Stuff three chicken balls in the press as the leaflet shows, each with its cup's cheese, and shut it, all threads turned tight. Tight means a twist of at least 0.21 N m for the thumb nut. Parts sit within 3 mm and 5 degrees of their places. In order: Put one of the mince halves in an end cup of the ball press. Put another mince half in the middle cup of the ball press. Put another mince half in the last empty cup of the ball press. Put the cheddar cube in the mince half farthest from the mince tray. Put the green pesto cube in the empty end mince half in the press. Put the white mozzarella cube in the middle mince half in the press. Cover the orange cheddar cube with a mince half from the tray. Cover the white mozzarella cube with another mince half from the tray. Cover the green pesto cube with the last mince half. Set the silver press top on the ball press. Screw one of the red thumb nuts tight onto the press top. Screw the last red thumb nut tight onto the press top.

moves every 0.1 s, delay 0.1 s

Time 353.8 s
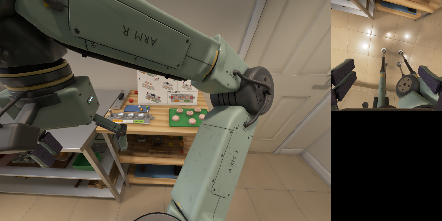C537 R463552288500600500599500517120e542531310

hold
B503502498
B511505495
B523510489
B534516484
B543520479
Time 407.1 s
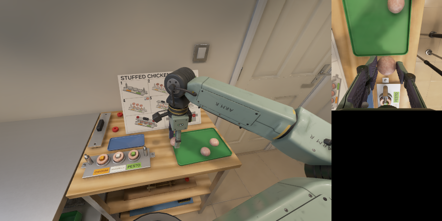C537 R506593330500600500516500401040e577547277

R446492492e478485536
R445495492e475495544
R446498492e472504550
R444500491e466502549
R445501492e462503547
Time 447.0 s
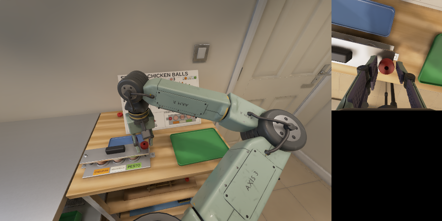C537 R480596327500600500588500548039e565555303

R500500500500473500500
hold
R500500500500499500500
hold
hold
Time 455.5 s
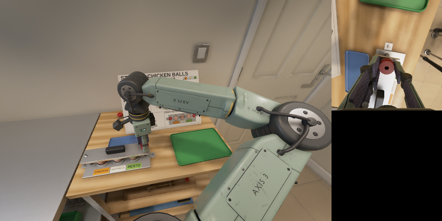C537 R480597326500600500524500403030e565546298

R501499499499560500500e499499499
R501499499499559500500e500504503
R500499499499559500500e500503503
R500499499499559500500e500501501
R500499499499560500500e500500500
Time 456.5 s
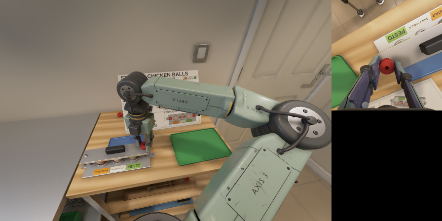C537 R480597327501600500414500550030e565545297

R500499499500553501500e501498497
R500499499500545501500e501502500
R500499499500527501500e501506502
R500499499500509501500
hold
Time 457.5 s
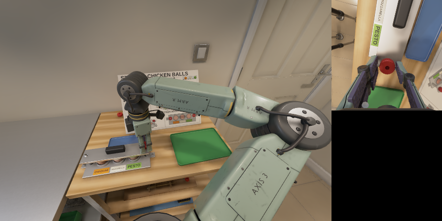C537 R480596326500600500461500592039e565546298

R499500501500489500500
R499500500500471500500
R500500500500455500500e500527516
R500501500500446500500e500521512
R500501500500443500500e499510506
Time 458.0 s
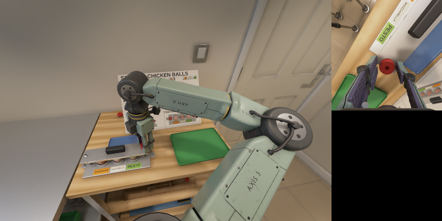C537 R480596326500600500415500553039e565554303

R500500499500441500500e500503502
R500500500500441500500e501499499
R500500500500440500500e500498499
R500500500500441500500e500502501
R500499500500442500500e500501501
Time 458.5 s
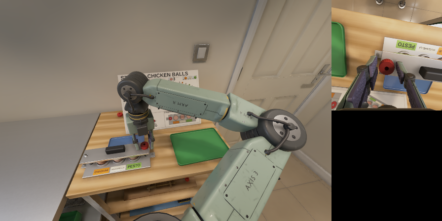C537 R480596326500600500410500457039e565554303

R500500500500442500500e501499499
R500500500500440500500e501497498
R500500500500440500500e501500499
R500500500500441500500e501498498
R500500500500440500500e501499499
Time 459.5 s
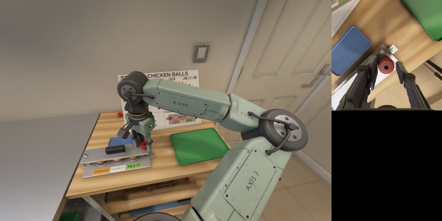C537 R480596326500600500593500464039e565555303

R500500500500440500500e501499499
R500500500500440500500e501499499
R500500500500444500500e500501501
R500500501500450500500
R500500500500465500481
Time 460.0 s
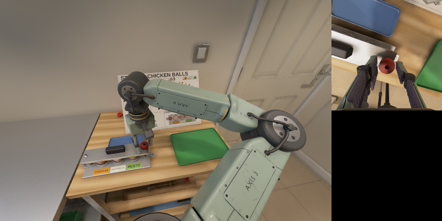C537 R480597326500600500578500563039e565557304

R500500500500483500500e498506504
hold
hold
hold
hold
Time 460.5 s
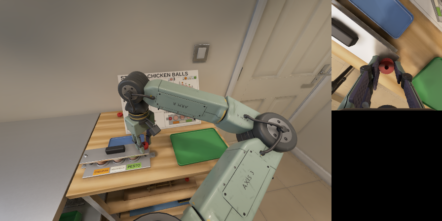C537 R480596326500600500567500574031e565559305

hold
hold
R500500500500511500500
R500500500500530500500
R500500499500546500500
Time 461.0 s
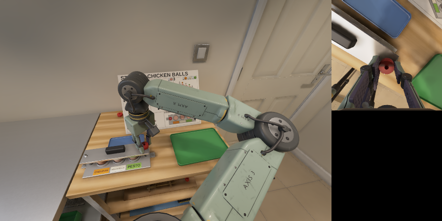C537 R480597327500600500581500558030e565556304

R500500499500553500500e501470482
R500500499500557500500
R500500499500560500500e499483490
R500500500499560500500e500500500
R500500499499559500500e500503502
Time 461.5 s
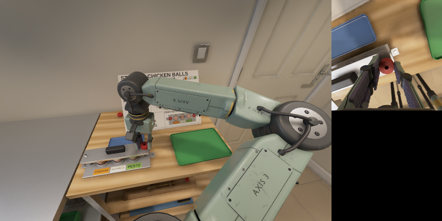C537 R480596326500600500590500457030e565546298

R500500499500558500500e500498499
R501500499500559500500e500498498
R501500499499560500500e500502501
R501500499499560500500e499503502
R500500499499559500500e500503502
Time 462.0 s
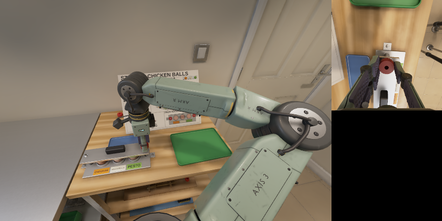C537 R480597326500600500513500401030e565545297

R500500499499560500500e499499500
R501500499499560500500e500500500
R501500499499559500500e500502501
R500500499499560500500e500504503
R500500499499560500500e500500500
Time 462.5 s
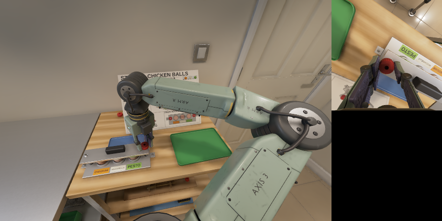C537 R480597327500600501411501455030e565546298

R500500499499559500500e501500500
R500500499499561501500e501501500
R500500499499560501500e501504501
R500500499499560501500e501501499
R500500499500555501500e501502500
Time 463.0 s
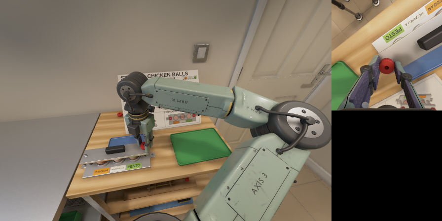C537 R480597327500600500420500560030e565545298

R500500499500549500500e501498498
R500500499500536500500e500499499
R500500499500516500500
hold
hold
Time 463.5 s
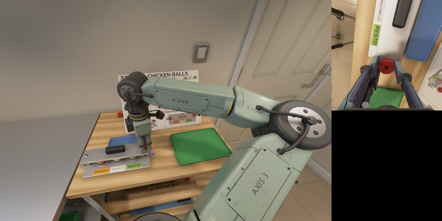C537 R480597327500600500461500592030e565545297

R500500499500500500510
R500500499500500501509
hold
hold
R500500500500496500500
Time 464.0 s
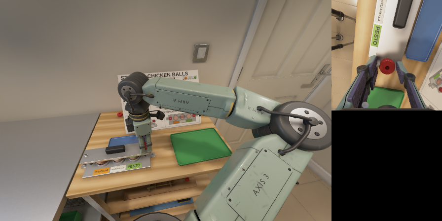C537 R480597326500600500462500592039e565545297

R499500500500480500500
R499500500500462500500
R500500500500449500500
R500500500501443500500e499518511
R500500500501442500500e498507505
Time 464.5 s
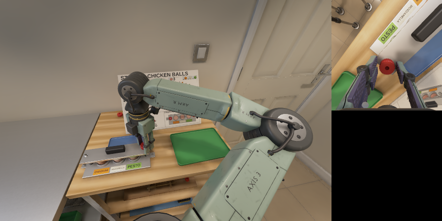C537 R480597326499600500411499545039e565554302

R500500500500440499500e499503503
R500500500500441500500e499500500
R500500500500440500500e500498499
R500500499500440500500e500501501
R500500499500442500500e500501501
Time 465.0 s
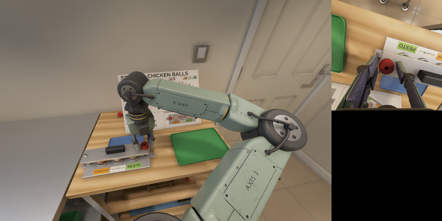C537 R480597326500600500421500439039e565555303

R500500500500441500500e501499499
R500500500500441500500e500500500
R500500500500441500500e500502501
R500500500500441501500e501499498
R500500500500440500500e501499499
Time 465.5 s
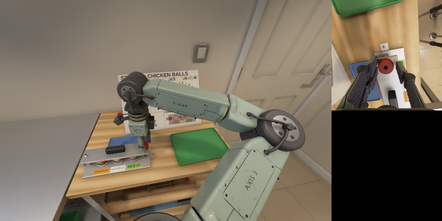C537 R480597326500600500520500402039e565555303

R501500500500441500500e499503502
R500500500500441500500e501501500
R500500501500441500500e500497499
R500500500500441500500e500496498
R500500500500440500500e501499499
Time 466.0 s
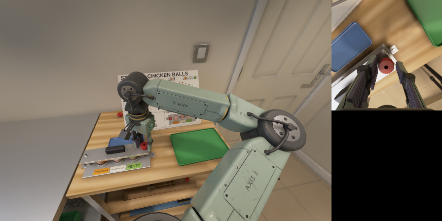C537 R480597326500600500597500475039e565555303

R500500500500441500500e501499499
R500500500500442500500e501499499
R500500500500447500500e501501500
R500500501500456500482
R500500501500474500500
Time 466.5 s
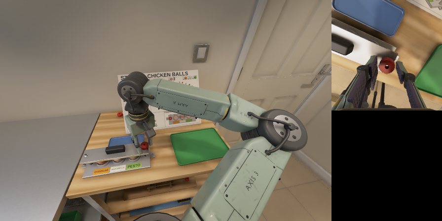C537 R480597326500600500574500568039e565556304

R500500500500490500500
hold
hold
hold
hold
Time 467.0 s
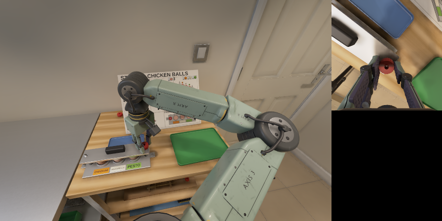C537 R480597326500600500567500574030e565558305

hold
R500500499500504500500
R500500499500520500500
R500500499500539500500e502477487
R500500499500552500500
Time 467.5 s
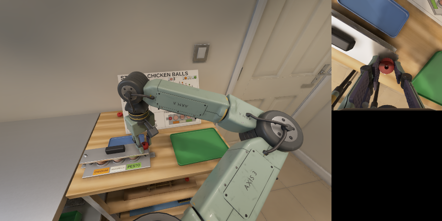C537 R480597326500600500585500552030e565553302

R500500499500557500500
R500500499500559500500e499483489
R500500499500559500500e500497497
R500500499500560500500e501500499
R500500499500560500500e501501500
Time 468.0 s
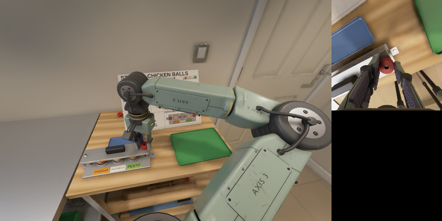C537 R480597326500600500590500457030e565545297

R501500499500559500500e501501500
R501500499500559500500e501501500
R501500499500560500500e501504502
R501500499500559500500e501501500
R501500499500560500500e500497498
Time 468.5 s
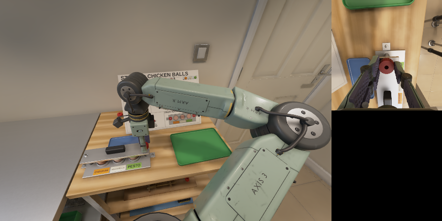C537 R480597326500600500503500400030e565546298

R501500499500560500500e500500499
R501500499499560500500e500504502
R501500498499559500500e500501500
R501500498499560500500e500497498
R501500498499560500500e500500500
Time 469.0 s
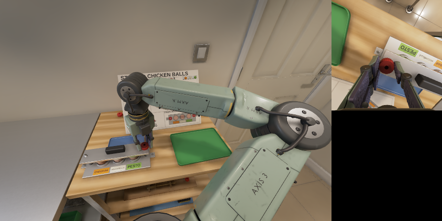C537 R480597327500600501407500464030e565545297

R500500498499560500500e501505503
R500500498499560501500e500503501
R500500498499559501500e501499498
R500500498499558501500e501501499
R500500498499553501500e501503500
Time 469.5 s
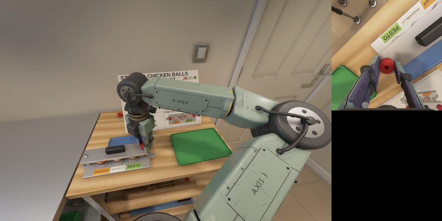C537 R480597327500600500426500567031e565546298

R500500499499546500500e501504502
R500500499500528500500
R500500499500511500500
hold
hold
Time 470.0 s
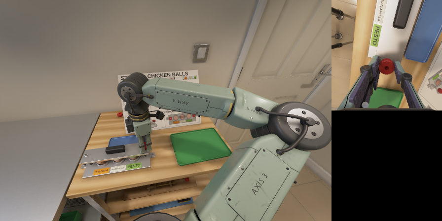C537 R480597327500600501460499592030e565546298

R500499499500501500514
hold
hold
hold
hold
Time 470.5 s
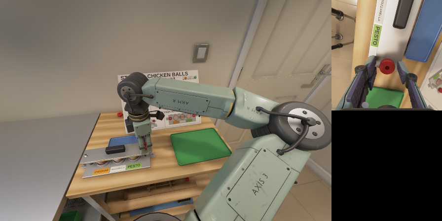C537 R480597326500600501461499592044e565546298

hold
R500496500499499500500
R500487500499497500500
R493481498500488501500e495502508
R482480495499475502500
R469485493498466503500
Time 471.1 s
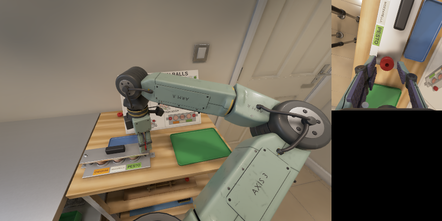C537 R479592326499600500454500589044e564546299

R457491493497463503500
R450495493497463502500
R447498496497463502500e449507542
R449500502497464502500e447512539
R450500509497463501500
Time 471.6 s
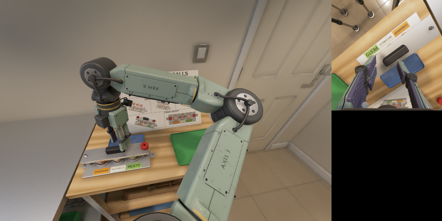C537 R456587323497600493408500540044e545549319

R452500518497463501500e444506526
R456501527497463501500e447498517
R464501536497463500500e451500513
R472500543497464499500e456496507
R480501548497464499500e461497504
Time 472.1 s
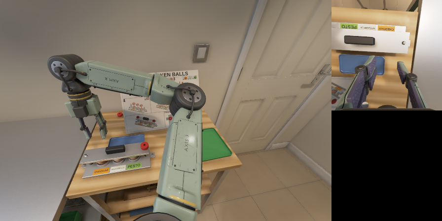C537 R431587334505599486404500471044e515551332

R488500551498464499500e465492500
R494500553499463499500e467493499
R498499554500463498500e467499499
R502501556500463497500e467499497
R505501555500463497500e470496495
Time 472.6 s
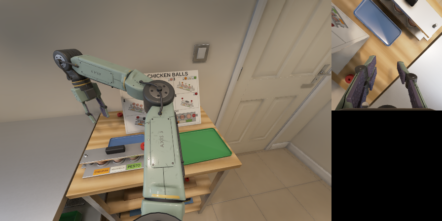C537 R424587364519598489451499413044e489549332

R508503555500463497500e472500496
R509508554501463497500
R510518549502463496500
R509528538503464496500
R507531527502469497500
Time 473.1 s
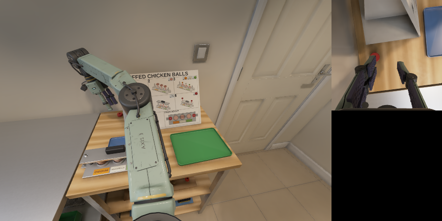C537 R427593390528596504518499402044e479553332

R505527515502479499500
R503518506502489500500
R501507502501496500500
R500501501
hold
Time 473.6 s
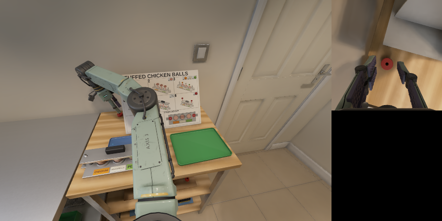C537 R429603396528595514545500411044e484556334

hold
R501508500
R501516499
R501521499
R501519500
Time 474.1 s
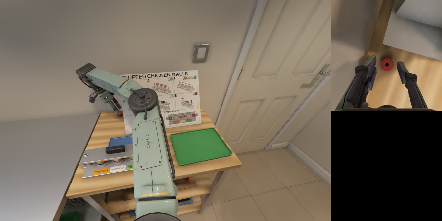C537 R429607396528595514544500410044e485558335

R501512501
R500504500
hold
hold
R500501500500500500483
hold
